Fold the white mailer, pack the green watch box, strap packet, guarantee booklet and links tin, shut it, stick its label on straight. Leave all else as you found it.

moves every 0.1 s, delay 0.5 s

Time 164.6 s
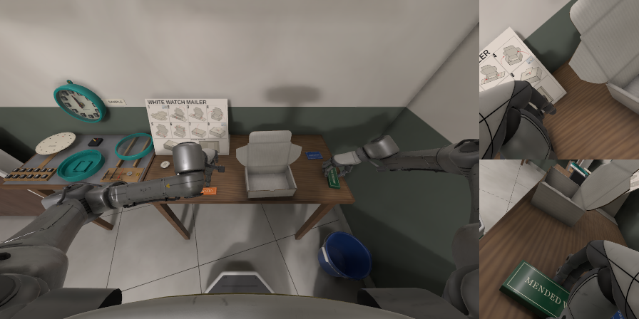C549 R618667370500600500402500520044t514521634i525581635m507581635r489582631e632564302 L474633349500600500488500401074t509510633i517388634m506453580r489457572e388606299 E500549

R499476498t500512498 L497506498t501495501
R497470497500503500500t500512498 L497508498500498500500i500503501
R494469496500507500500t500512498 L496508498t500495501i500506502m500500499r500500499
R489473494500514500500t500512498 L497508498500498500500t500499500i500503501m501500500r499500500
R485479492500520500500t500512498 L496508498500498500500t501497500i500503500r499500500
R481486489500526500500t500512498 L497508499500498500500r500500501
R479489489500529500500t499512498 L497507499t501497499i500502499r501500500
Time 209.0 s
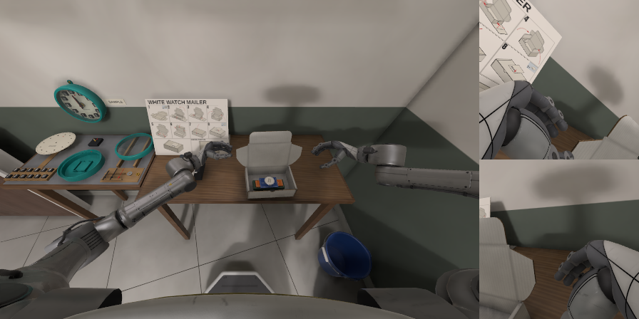C549 R589636370429570497492496600064t512512634i525591635m506593635r489591631e649555276 L489633378598517506506500400028t515471634i525427635m506427635r489427631e390625278 E500549

R494498507499502513500i500495500m500495500r500495500
R494499507498502513500t501503500i500496500m500495500r500496500
R494499506498502512500t500503500i500496500m500495500r500496500
R494498507499502512500t500503500i500496500m500495500r500496500
R494498507499503512500t501505500i500496500m500495500r500495500
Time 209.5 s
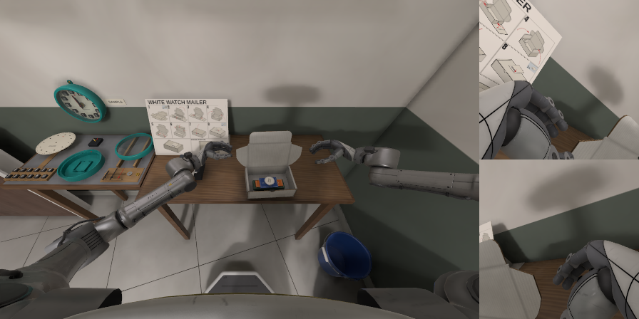C549 R585634375413550498496496600049t513518634i525582635m506585635r489583631e646564280 L489633378598517506506500400028t515472634i525427635m506427635r489427631e390625278 E500549

R494498506499502512500t501503500i500496500m500495500r500496500
R495498505499502510500t500503500m500496500r500497500
R495498503500501507500t500503500
R497498501500501504500
R498499500t500503500
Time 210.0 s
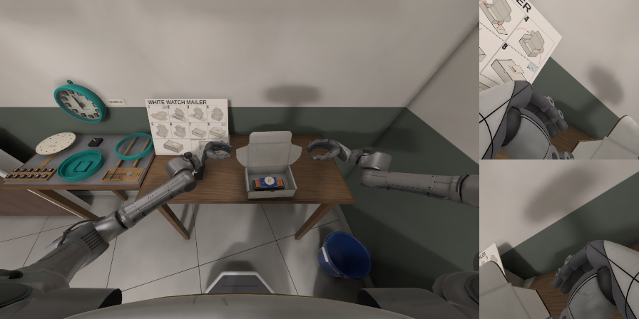C549 R583633379405531500499499600039t514522634i525576635m506578635r489577631e644570282 L489633378598517506506500400028t515472634i525427635m506427635r489427631e390625278 E500549

Rt500502500i500498500m500499500
Rt500499500i500499500
Rt500499500i501500500m501500500
R498498499t500506499i500498499m500499499r500498500 L500499499t500499500m500501500r500501500
R493498499t500502500i500499500m500499500 L506499499t500498500
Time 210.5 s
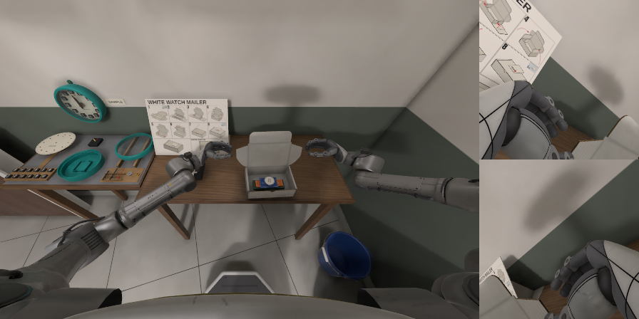C549 R581632381402518502502500600030t515527634i524573635m506573635r489573631e642576284 L489633378598517506506500400028t515472634i525427635m506427635r489427631e390625277 E500549

R486499499t500503500i500498500r500497500 L512499499t501491498i500504499m500502499r500503500
R483500499t500509498i499494499m500497500 L515499499t500498500i500502500m500502500r500502500
R483500499t500501500i500499500m500499500r500498500 L516499499t500499500i500500501m500501500r500503500
R485498499 L515499499t500493499i500503500m500502500
R486498499t500502500i500499500m500499500r500499500 L512499499t500500501i500501500m500502500
R489499498t500498501i500501501m500500501 L508499499t500499500i500502500m500501500
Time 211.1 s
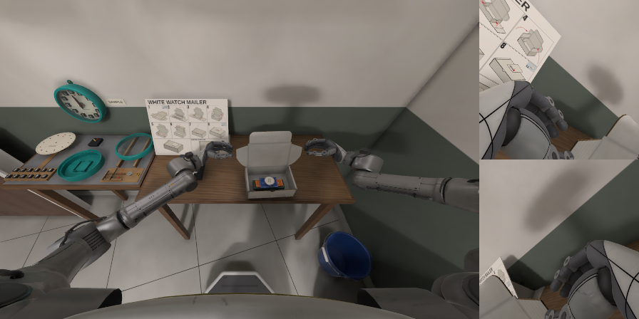C549 R578633381402518502502500600025t515530634i525571635m506571635r489571631e641576284 L491633378598517506506500400025t515469634i525428635m506428635r489428631e393626278 E500549

R493499499t500501501i500497501m500496501r500498500 L504499499t500493498i499506499m500503499r500505500
Rt500501501i500497500m500496500r500495500 Lt500499500i500502500m500502500r500503500
Rt501503501i500494500m500494500 L500499499t500499501i500504500m500504500r500505500
Rt501504500i500494500m500494500r500495500 Lt500502502i501502501m500503501r500505500
Rt501505500m500495500r500495500 Lt500499501i500503501m500504501r500505500
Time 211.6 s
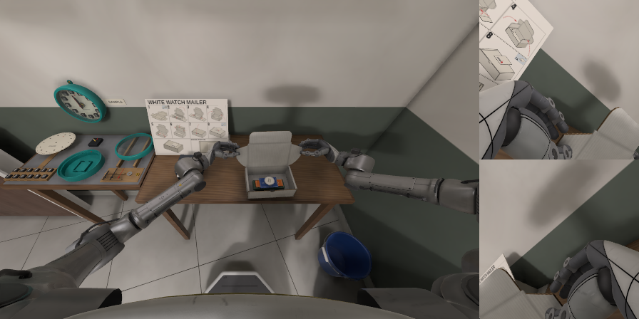C549 R572633381402518502502500600019t516534633i524568635m506570635r489569631e641578285 L498633379598517506506500400017t516464634i525431635m506431635r489431631e398630278 E500549

Rt501505500i500494500m500494500r500495500 Lt501496500i500504500m500504500r500506500
Rt501505500i500494500m500494500r500495500 Lt501495500i500506500m500505500r500506500
Rt501504500i500494500m500495500r500495500 Lt501495500i500506500m500505500r500505500
Rt500502500i500497499m500498500r500495500 Lt500501500i500506500m500505500
Rt501511496i499492496m500498498r500494500 Li500501500m500505500
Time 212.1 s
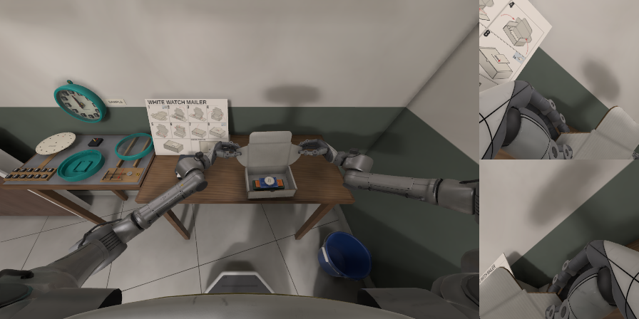C549 R571633381402518502502500600009t516537634i525562636m506562636r489563631e641578285 L499633379598517506506500400011t516463634i525436636m506435635r489438632e400631278 E500549

Rt502521491i497487494m500496497 Lt501491497i499505498m500501499r500503500
Rt503527488i497484493m500494496 Lt502479493i498509496m500503498
Rt503525489 Lt504471488i497514493m500504496
Rt502524489i496483492m499494497r500499500 Lt503473489i497516493m500505497
Rt502524489r500495498 Lt503475489i497517493r500505498
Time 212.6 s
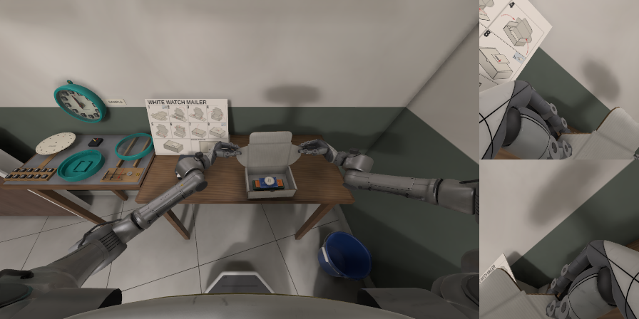C549 R571633381402518502502500600001t517540635i525558636m506556635r489555632e641578285 L499633379598517506506500400003t517462635i525442636m506443635r489444632e400631278 E500549

Rt502524489 Lt502476490e493492508
Rt502524490i498484493 Lt502476489e489488511
Rt502524489 Lt502476489r500503498
Rt502524489 Lt502476489e493490509
Rt502525489 Lt502475489
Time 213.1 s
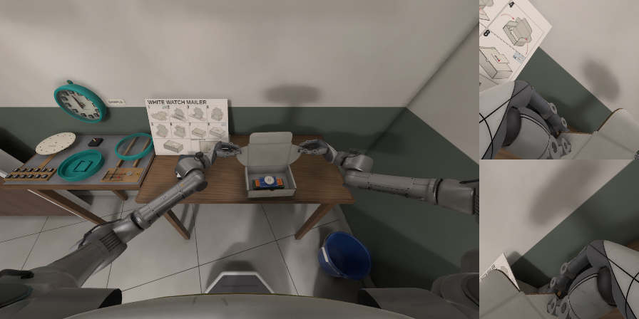C549 R571633381402518502502500600000t517543633i524558636m506555634r489553632e641578285 L499633379598517506506500400000t517456634i525441636m507444634r488446632e400631278 E500549

Rt502525489 Lt502475489r501505498e495492508
Rt502525489 Lt502476489
R499499499t502525489 Lt502476489
Rt502525489 Lt502476489
R499499497500505501500t502525489 L500500496500496500500t502476489r500504498e504504497
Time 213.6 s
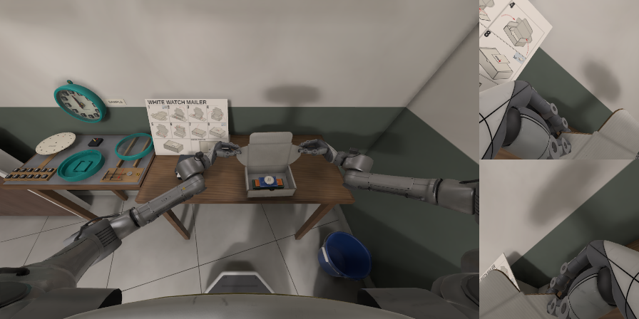C549 R571633381402518502502500600000t517542634i527557635m506555634r489552632e641578285 L499633379598517506506500400000t517456634i526442636m507444634r488447631e396627282 E500549

R498499493500512501500t502525489 L501500492500489500500t502476489e512517483
R498499490500516500500t502525489r500495497 L502500488500484500500t502476489
R496499489501516500500t502525490i495484493m500495498 L502499486500483500500t502476489r500505498
R492499490500514500500t502525490e491561451 L503499489500484500500t502476490r500505497
R486497491500510501500t502525489e468588445 L503500491500486499500t502476490
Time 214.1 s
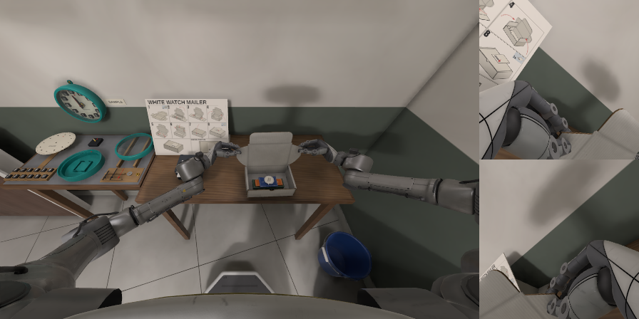C549 R571633381402518503503500600000t517542634i527557635m506555634r489552632e641578285 L499633379598517506506500400000t517457634i526442636m507444634r489447632e395625283 E500549

R492498491500510500500t502524490e446599444 L505499492500487499500t502476490i495517492
R498499491500512500500t502524489r500496498e435590452 L507499492500488499500t502476490r500504498
R497499490500515500500t502524489e426575462 L510498490500485499500t502476490
R492499488501516501500t502524489e418564469 L512498488500482500500t502476490e553520472
R489498487501516501500t502524489 L515497486500482500500t502477490e554516473
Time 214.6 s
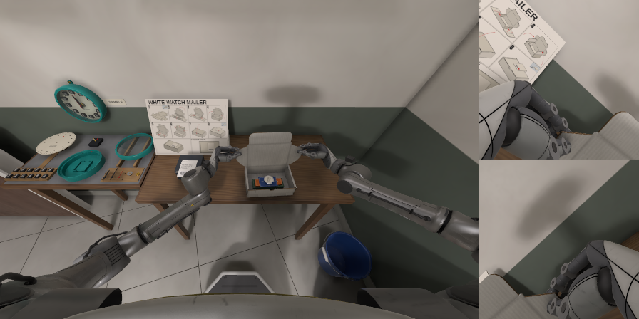C549 R568632379406518528528500596000t517543634i526558636m506555634r489552631e639603261 L498633375592518534535500406000t517456634i526442636m507444634r489447631e406638268 E500549

R487498488501515501500t502524489 L516497487500484499500t501477490e552511477
R488498491500511501500t502525489r501497499 L514497491500488498500t501476490
R489498494500507501500t502525489 L511497494500492499500t501476489r501502499
R492498497501503501500t502526489r500498499 Lt501475489i501516493
R493498499501501501500t502525489 L504498498t501475489
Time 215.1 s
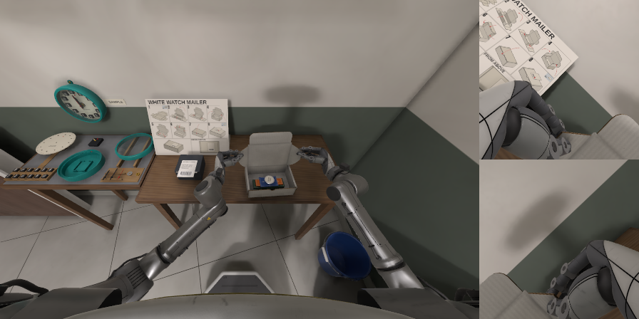C549 R568631374415518550551500586000t517542634i526557636m506555634r488551630e603640240 L502632371579518558559501420000t517456634i521442635m507444634r488447631e427647255 E500549

Rt502525489 Lt501475489r500501500
Rt502526489 Lt501475489i498515494
Rt502526489 Lt501475489
Rt502525490 Lt501476490i497514494r500502499
R494500499t501512496i498493497m500498499r500499500 L504499498t500488496i498507497m500503499r500501499
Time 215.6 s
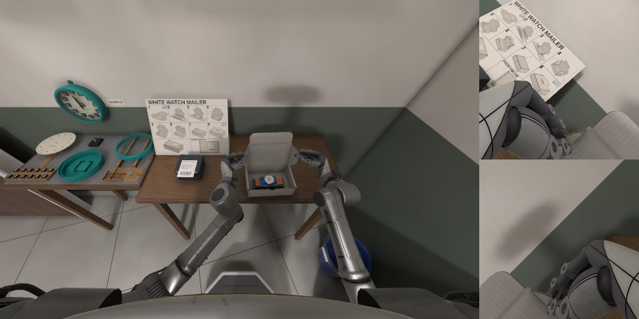C549 R566631372422518560561500579000t517541634i526557636m506555634r489551630e586647236 L505631369571518569570500428000t517457634i523442635m507444634r489448630e439649249 E500549

R493500497500500500500t500501500i500500501m500499500r500499500 L506500497501500500500t500500501i500501500m500501500r500501500
R492500495500501500500t500500499i500501500m500501500r500501500 L507500495501499500500t500501500i501500500m500499500r500499500
R491500494500502500500t500501500i500499500m500499500r500500499 L508500494500499500500t500499500m500501500r500501500
R490501494500502500500t500502499i500499499m500500499 L508500494500499499500i500501499m500501499r500500499
R489501494500502500500i500499499r500501500e486503495 L510500494500498499500t501497499i499502499r500501500
R487501494500502501500t500500499i500503499m500503500r500504500e486502495 L512500494t500499498i499499499m500498499r500497500
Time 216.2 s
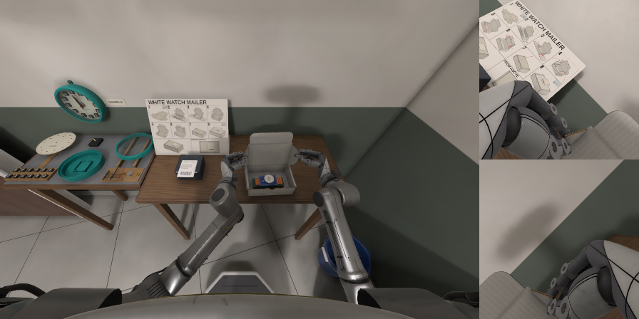C549 R566631372423518561562500579000t517541634i526557635m506555634r488551631e585647236 L505631369570518569570500428000t517458634i525442636m507443634r489447631e439649249 E500549

R485501494t500499499i500507499m500505500r500507501 L515500495500499500500t500499498i499497499m500497500r500495500
R483501495t500500498i499505498 L516500496t501497498e507499503
R484502496i498503498m500504500r500507501 L515501496500502500500t501497498i499500498m499500499r500495500e500500508
R486501497501498500500t500499499i498502498m499504500r500509500 L512502498t500500498i499499498m499498499r500491501e497500508
R489500498501497500500t499497500i498502499m500505500r500509500e506500500 L508501499500503500500t500501498m499497499
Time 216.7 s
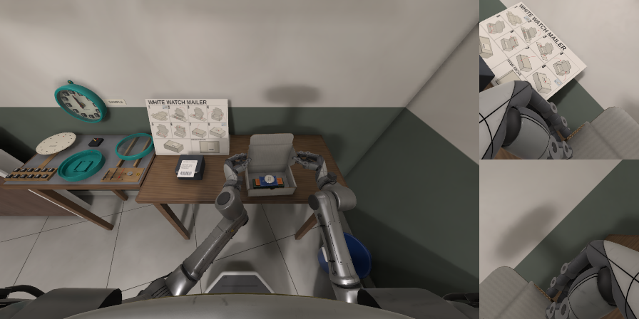C549 R563632369426518564565500576007t516536635i526560636m507559635r488552630e576649233 L509632366567517572573500432007t516463636i525439636m507440634r489447631e446650246 E500549

R495499499500496500500t499493501i499505499m500507500r500509500e519497501 L504500499500504501500t499505501i500498499m500494501r500492501
R501499499500495500500t499496501i499505500 L498499498500506501500t499505501i500498499r500495500
R507498500500491500500t499495501i500505501m500507500r500506500 L492498499500509500500t499507502i500495500m500494501r500493500
R511498501500487500500i501502501 L486498500500513499500t499503500i500497500m500498500r500497500
R516498504500483499500t500497500i501501501m500506500r500504500 L482498502500517500500t499505500i500496501m500496500r500495500
